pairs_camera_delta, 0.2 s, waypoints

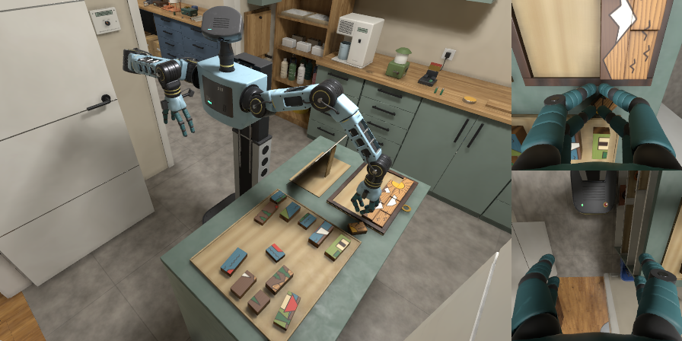R -310 -182 1132, -2 75 66, 73 46 -50, 112, tips 19 -66 131, 19 66 131, -19 66 131, -19 -66 131. L 425 149 1122, -1 75 66, 74 46 -50, 2, tips 19 10 131, 19 -8 131, -19 -8 131, -19 9 131. Base. Camera 1787, 2 -75 -66

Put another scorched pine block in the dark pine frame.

R: position x=+0 y=+0 z=+0 rotation rx=-0.1 ry=+0.0 rz=+0.0 | L: position x=-1 y=+1 z=-1 grip=+6 thumb thumb_x=+0 thumb_y=+5 thumb_z=+0 index index_x=+0 index_y=-6 index_z=+0 middle middle_x=+0 middle_y=-6 middle_z=+0 ring ring_x=+0 ring_y=+6 ring_z=+0 | base forward=+0 left=+0 turn_left=+0.0
